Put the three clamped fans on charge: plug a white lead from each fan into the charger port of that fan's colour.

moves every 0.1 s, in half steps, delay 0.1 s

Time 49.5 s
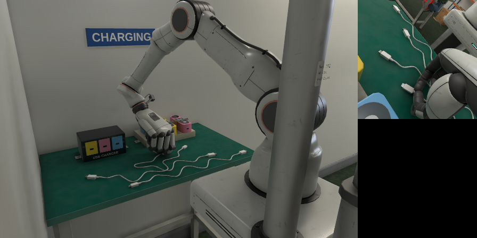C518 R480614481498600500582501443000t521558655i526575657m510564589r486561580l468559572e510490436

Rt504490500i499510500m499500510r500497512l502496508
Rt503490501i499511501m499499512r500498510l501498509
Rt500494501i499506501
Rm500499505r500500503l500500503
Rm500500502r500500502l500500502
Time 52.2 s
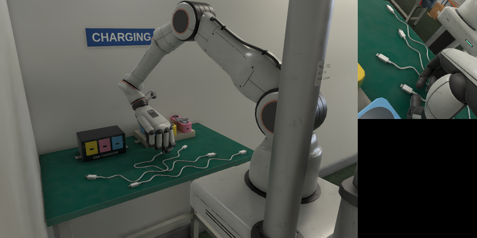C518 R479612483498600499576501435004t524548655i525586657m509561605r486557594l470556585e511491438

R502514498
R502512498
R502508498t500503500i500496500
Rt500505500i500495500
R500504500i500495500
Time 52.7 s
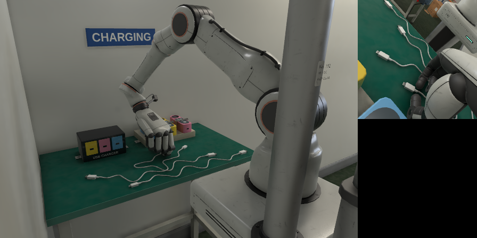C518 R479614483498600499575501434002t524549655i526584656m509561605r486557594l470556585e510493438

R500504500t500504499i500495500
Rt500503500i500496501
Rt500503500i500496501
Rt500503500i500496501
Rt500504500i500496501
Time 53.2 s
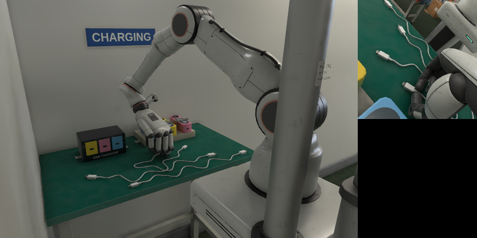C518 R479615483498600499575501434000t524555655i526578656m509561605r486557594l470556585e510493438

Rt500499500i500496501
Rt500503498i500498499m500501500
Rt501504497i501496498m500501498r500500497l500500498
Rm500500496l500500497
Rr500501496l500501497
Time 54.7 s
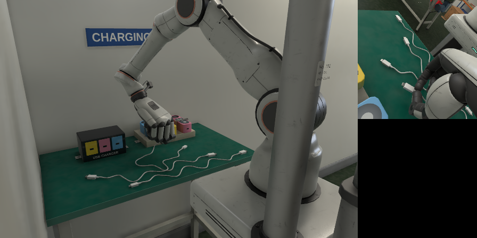C518 R479600484495599512587510452000t525556655i527577656m509562598r486558587l470557579e514479428

R504476503518468503500
R505480505516468503500m500500501
R506486503513468504500r499500501l500499501
R507490505509466504500
R507494505508464503500m500500501
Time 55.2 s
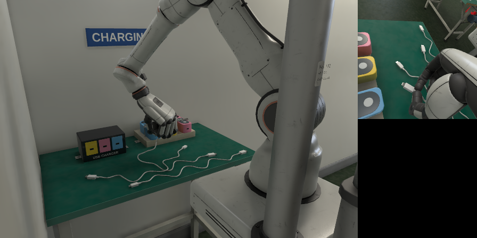C518 R479596486485596522597519483000t525557655i527577656m509562598r486558588l470556580e520469418

R507498507504464503500
R507502507502466500500
R508506510500466500500
R507510507498464500500
R507512507498464498500
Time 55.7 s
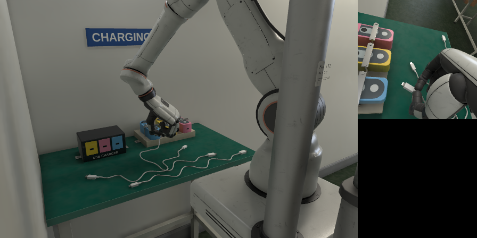C518 R480598488477596516597520517000t525557655i527577656m509562599r485558588l469556580e524466415

R504512509499466496500
R504514509497468493500
R504514509497468493500
R505512507497474495500
R505510505499480496500
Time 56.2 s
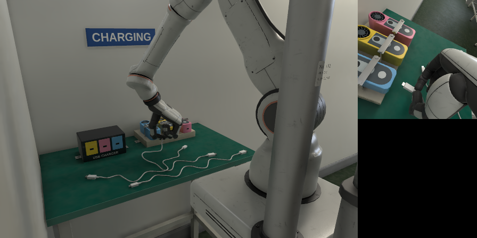C518 R481602490479598506588516544000t525557655i527577656m509562599r485558588l469556580e525466416

R503508505501486496500
R502504502500490498500
hold
R502498498500498500500
Rm500500499r500500499l501501499
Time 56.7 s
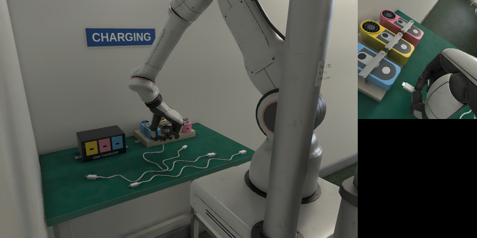C518 R481603491480598504584514552000t524557655i527577656m509562599r485558588l469556580e525466416

Rm500500498r500500498l501501498
hold
hold
R502500498502500502500m500500499r500501499
R502500498503498505500
R504498499506494509500
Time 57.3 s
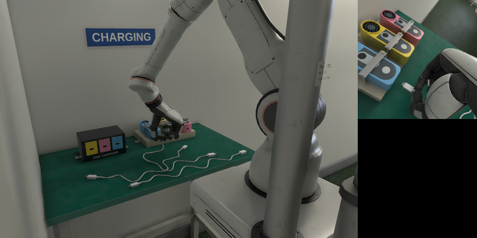C518 R481603491480598505584515552000t524557655i527577656m509562597r486559586l470557578e525465416

R502496498508492512500
R505498497508492514500
R503498496510492514500
R505498497510492514500
R502496498506494511500
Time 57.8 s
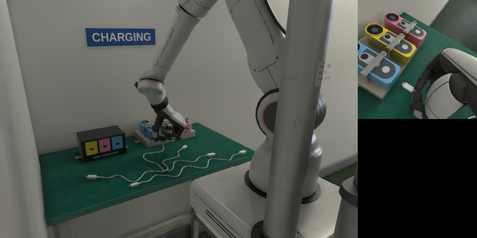C518 R481603490468594510578520560000t524557655i527577656m509562596r486559586l470557578e530462412

R502498498505496507500m500500501r500500501
R502498498503496505500
Rr500499500
Rm500500499r500500499
hold
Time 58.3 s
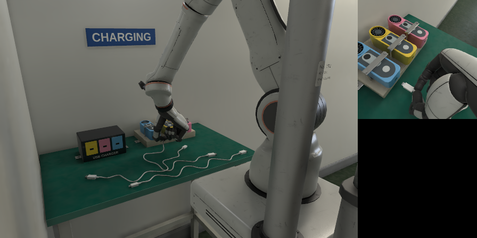C518 R481603490463592512575522563000t524557655i527577656m509562597r486558586l470557578e532461411

hold
R497498504
R495498507496502499500
R494496511494502497500
R496496511
R496496511498500500500
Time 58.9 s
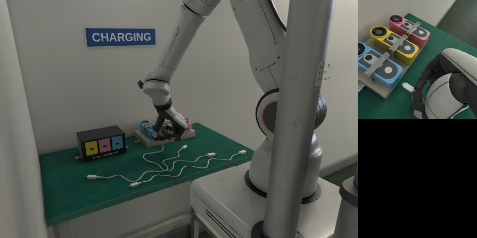C518 R479603492464593510576522562000t524557655i527577656m509562596r486559586l470557578e531462413

R496500509
R496498509
R497498508
R497496506
R495496507
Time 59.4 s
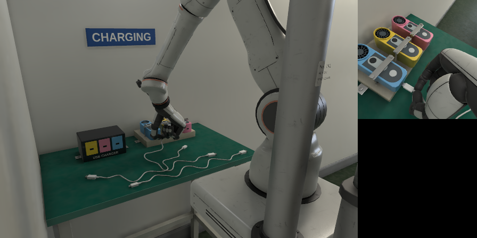C518 R478603494464593509576523561000t524557655i527577656m509562596r486559586l470557578e530463414

R492496511t501504498i501496498
R492496513t502505498i501495498l500500499
Ri501494497
Rt502505497
Rt501506497i501493496
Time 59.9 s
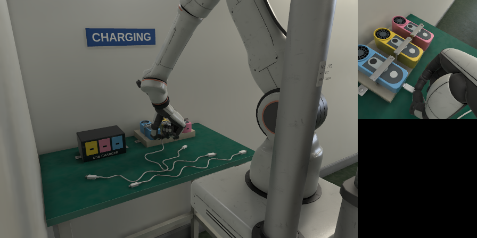C518 R478603495465593509576523561000t524558654i526577657m509562596r486559586l469557577e530463415

R490494508t502507497i502492496m500500499r500500499
hold
R488494512t502508496i502491495r500501499
R487492514
R485492516t502509495i502489494m500501498r499501498l501501499
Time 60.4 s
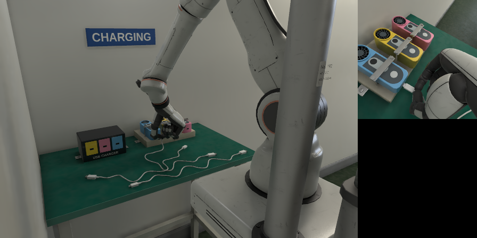C518 R478603495465593509576523560000t524558654i526577657m509562595r486559585l469557577e529463415

R483492517
hold
Rt502511494i502488493m500500499r500501498l500500499
R488492512
Rt503512494i503487493m500500498l500501498
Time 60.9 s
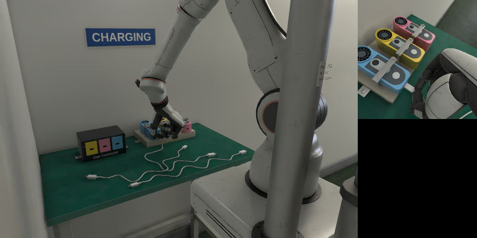C518 R477603496465593509576523560000t524558654i526577657m509563593r486560582l469558575e529464415

hold
R487492516t503513493i503486492m500501498r500501498
R485492518
R487492514t502514492i502485491m500501498l501500499
R491492506m500500499l500500499
R493492503t502508495i502491494m500499502r500499502l501499502
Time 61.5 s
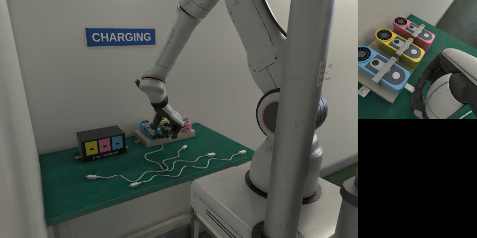C518 R477603496465593509576523560000t524559654i526577657m509564590r486561580l469559573e529464415

R493492503t501496499i500502498m500498509r500500505l500499505
R495492503t501488500i499509499m499500510r500498507l501497510
R495492503t501486501i499510500m499499506r500497510
Rt500490501i499509501m500500503
Rt499497500i499507501m500500503r500498505l501500502
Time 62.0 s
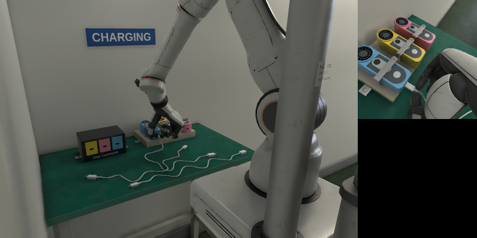C518 R477602496464593509576523561006t525546654i525585656m509562600r486557592l469556583e529463415

Ri499506501m500500503r500500502l501500502
Ri499500500m500500503
Ri500498500m500500503
Ri500497500
R507484493500504500500m500500502
R517462485502512500500
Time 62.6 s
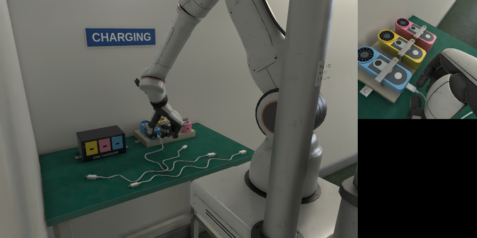C518 R477602496464593509576523561008t524546654i525589657m509562605r486557594l470556585e530463414

R524452480504522501500i500499500
R528464483504530501500
R526482491504536501500
R525492494504538501500t501502499i501497498m500500499r500500498l500500498
R523498496502538498500t500501501i500497500m499500500r499500500l500499500
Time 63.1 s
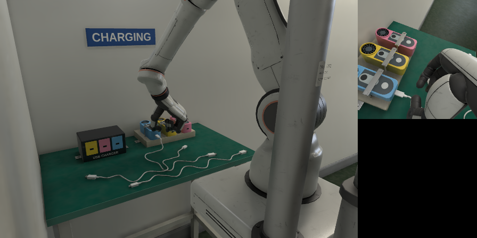C518 R483593493467592522589522540008t524546654i525588657m509562605r486557594l470556585e533460409

R523500496500538498500t500501500i500498499l501500500
R521502496497538495500t500503499i500497499m500500497r500500498l501500498
R521504498495536495500t500500499i500499500m500500501r501500500l501500500
R520506500491536494500t500502499i500497499m500500499r500500499l500500499
R520506500489536492500t500499501i500501501m500500502r500500502l500500502
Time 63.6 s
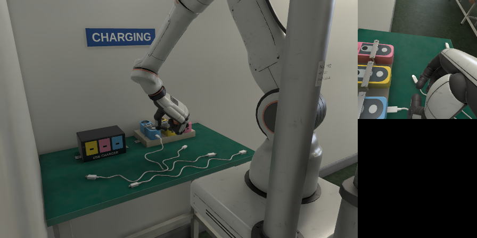C518 R489594493480593530598519506004t524548653i525585656m509561604r486557593l470555584e528464414

R520506502485534493500l500500501
R520508502483532493500
R520508502483532495500
R518510501480532496500
R518514503478532496500
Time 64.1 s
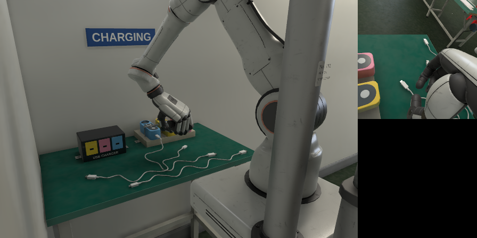C518 R495596493494598520596512473004t524548654i525586657m509561605r486557594l470555585e523471425

R520520504478530498500
R520526504480528498500
R518534501482526501500
R514538501487518502500
R510538500494510501500
